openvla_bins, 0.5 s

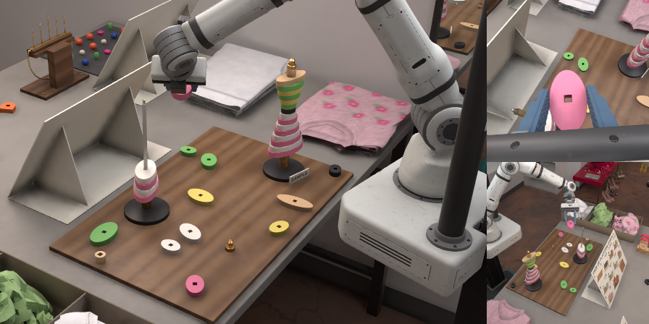R -135 -167 1766, -3 23 97, 100 4 2, 44. Camera 1144, 4 -85 -52

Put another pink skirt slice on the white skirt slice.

93 130 128 128 128 128 81
